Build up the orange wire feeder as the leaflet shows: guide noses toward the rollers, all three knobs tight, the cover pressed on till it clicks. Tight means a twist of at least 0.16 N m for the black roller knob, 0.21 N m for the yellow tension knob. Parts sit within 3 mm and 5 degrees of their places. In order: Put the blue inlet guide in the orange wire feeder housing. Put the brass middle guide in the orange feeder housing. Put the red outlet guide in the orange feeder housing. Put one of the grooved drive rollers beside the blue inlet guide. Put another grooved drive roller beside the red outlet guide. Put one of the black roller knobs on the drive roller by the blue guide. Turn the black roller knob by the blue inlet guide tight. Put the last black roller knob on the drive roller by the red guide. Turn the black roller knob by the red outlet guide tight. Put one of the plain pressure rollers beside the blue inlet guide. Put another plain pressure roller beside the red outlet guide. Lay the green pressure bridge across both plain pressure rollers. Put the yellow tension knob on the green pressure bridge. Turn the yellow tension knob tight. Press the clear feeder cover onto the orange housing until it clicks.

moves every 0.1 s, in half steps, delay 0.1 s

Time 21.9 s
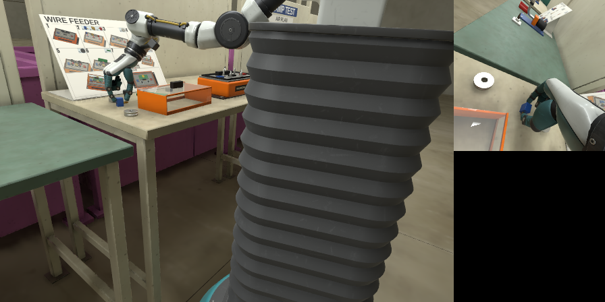C523 R416555477500600500420500440011t515528624i515565625m506543574r490540566l479539559e506500462

Rt500503500i500495500
Rt500498500i500495500
Rt500499500i500499500
Rt501506499i501496499m500500499r500500499
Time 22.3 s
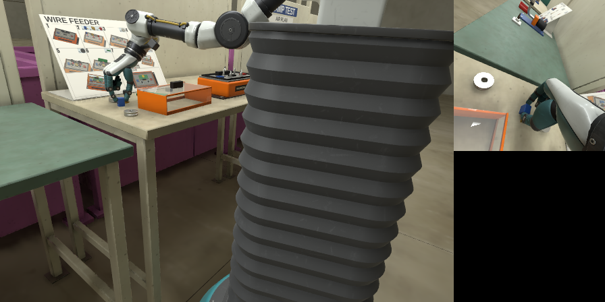C523 R416555477500600500420500440010t515527624i515561626m506543574r490540566l479539559e506500462

Rt501512498i502491497m500500497r500500497l500500497
Rt501514496i502487495
Rm500500497r500500497l501500497
Rt501514496i502486495m500500497r500500497l501501498
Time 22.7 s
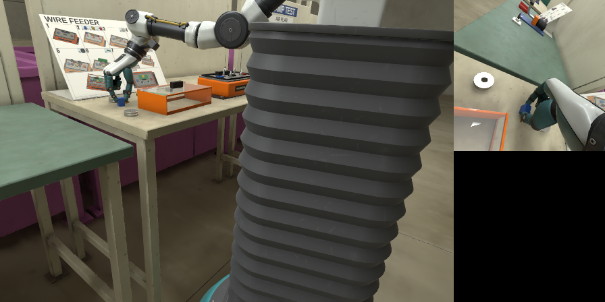C523 R416555477500600500420500440007t515530624i516560625m507544571r490540563l479539557e506500462

R502482498m500500497r500500497l501501498
R502462498m500500497r500500497l500500498
R514438499m500500497r500500497l500500498
R536422501500502500500
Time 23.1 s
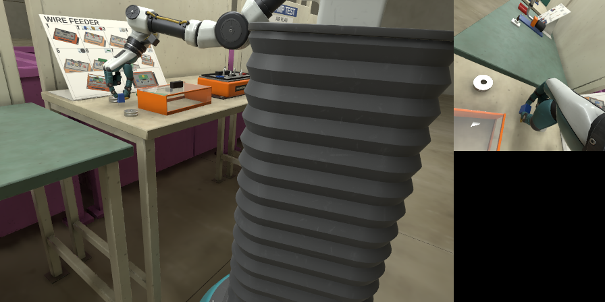C523 R417549477500600500420500440007t515530624i516560625m507544567r491540559l479540554e507501461

R562418505500504500500m500500497r499501498l500501498
R584428507500504500500
R592440508500504498500
R596446508500506498500m500501498r500501499l500501499
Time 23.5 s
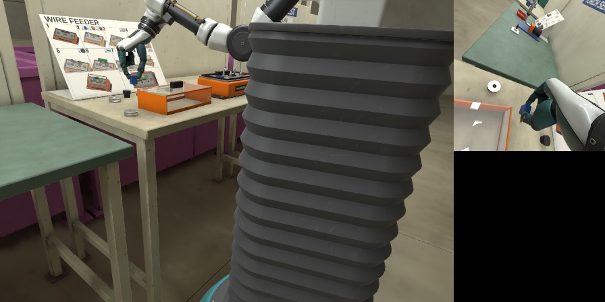C523 R435533479499600500418500443007t515530624i516560625m507544564r490541557l479541552e518510462

R594448508500506498500
R592450508500504498500
R582456505498504498500r500501499
R564466504
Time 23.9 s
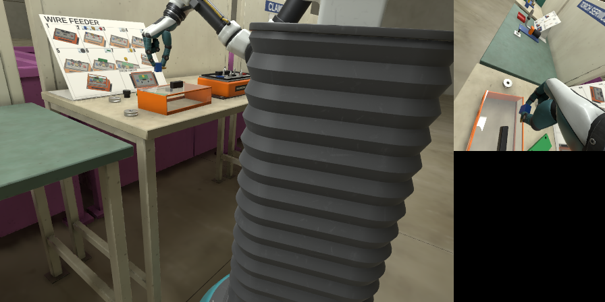C523 R453523481499600500415499447007t515530624i516560625m507545563r490542556l478542551e531516467

R540476501
R516488499500500498500
hold
hold
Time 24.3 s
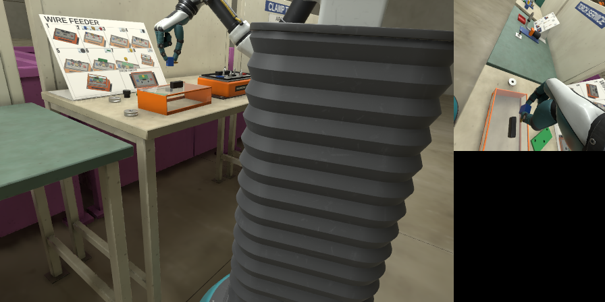C523 R456522481500600500415500447007t515530624i516560625m507545563r490542556l478542551e535516470

hold
hold
R502496498
B500499500
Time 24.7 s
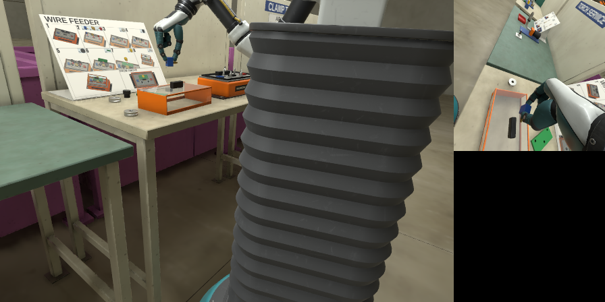C523 R456522482500600500415500447007t515530624i516560625m507545563r490542556l478542551e535516470

B499497502
B497493504
B495488505
B493484506
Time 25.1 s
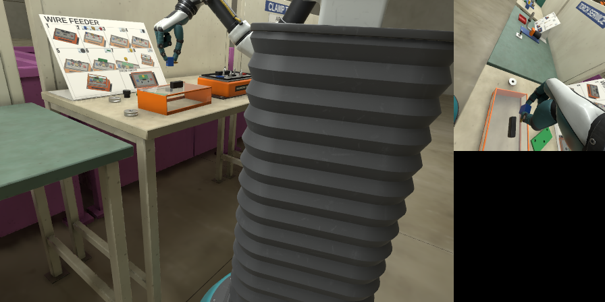C523 R457522483500600500416500446007t515530624i516560625m507545563r490542556l478542551e537516473

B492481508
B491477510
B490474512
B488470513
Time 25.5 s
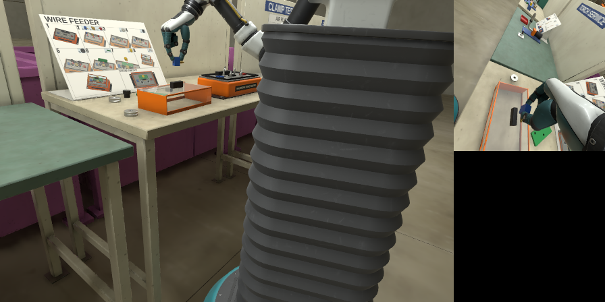C523 R462522489500600500418500443007t515530624i516560625m507545563r490542556l478542551e541516480

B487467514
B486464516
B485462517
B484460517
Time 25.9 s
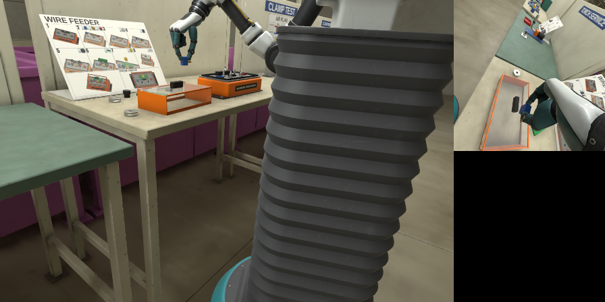C523 R468522497500600500420500440007t515530624i516560625m507545563r490542556l478542551e548516493

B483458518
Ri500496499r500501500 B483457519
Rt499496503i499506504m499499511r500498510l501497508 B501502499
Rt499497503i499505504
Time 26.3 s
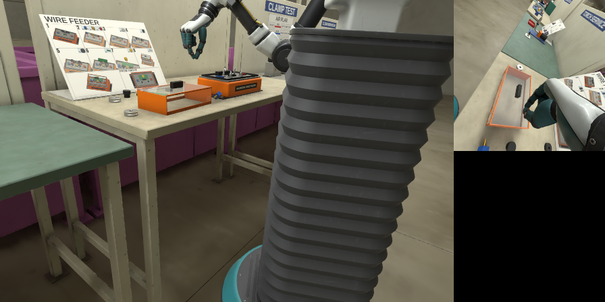C523 R476521510498600498422498438000t515537623i516554625m506543569r490541562l479539556e552516503

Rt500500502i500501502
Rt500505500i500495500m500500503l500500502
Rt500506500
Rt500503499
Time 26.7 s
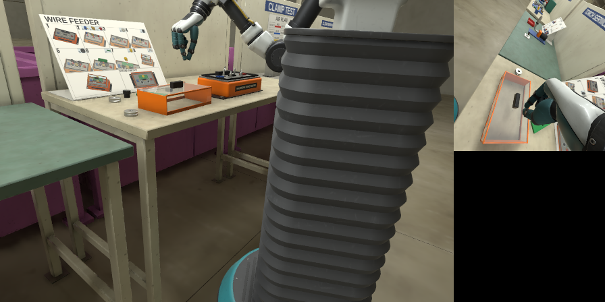C523 R469521498501600501422501437000t515540625i516553626m506543574r490540566l479539559e550516497

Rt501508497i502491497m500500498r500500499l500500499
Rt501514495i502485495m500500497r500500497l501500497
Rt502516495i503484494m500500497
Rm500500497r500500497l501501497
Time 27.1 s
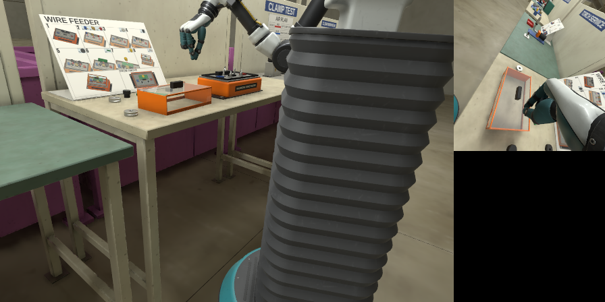C523 R472522502500600500422500438000t515542624i520550626m506543571r490540563l479539557e551516499

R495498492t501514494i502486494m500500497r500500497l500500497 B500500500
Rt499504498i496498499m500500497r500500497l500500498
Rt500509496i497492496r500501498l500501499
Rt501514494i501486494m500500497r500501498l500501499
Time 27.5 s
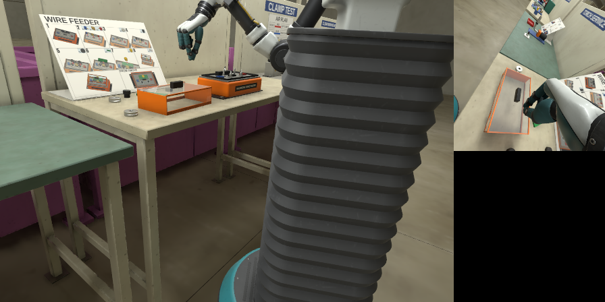C523 R472522502500600500422500438000t514542624i517552626m506543568r490540560l479540554e552516500

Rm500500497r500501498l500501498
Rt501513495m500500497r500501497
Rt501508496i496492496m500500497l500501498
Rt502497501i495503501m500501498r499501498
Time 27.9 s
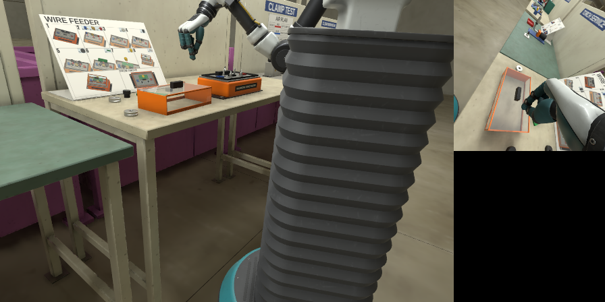C523 R472522502500600500422500438000t511548621i522545624m506543564r490542557l479541552e551516500

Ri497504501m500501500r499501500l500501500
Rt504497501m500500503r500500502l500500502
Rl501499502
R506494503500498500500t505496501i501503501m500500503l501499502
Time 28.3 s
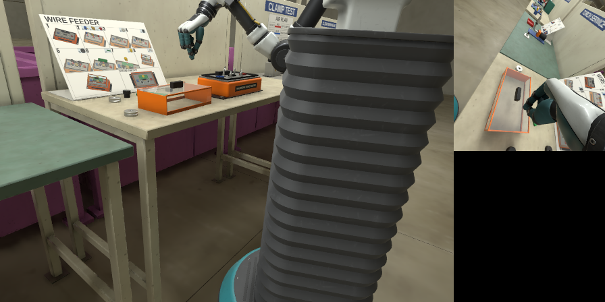C523 R472522502500600500422500438000t509546621i519548624m506544566r490542559l478541553e551516500

R515490513500494500500t504487502i500511503m500500504r500500502l501499502
R525482530500490500500t504475503i499524504m500500506l501498503
R538476549500484500500t502473502i498527502m500500506r500497504l501498503
R547472560500480500500t501483500i498517499m500500504r500498504l500498503
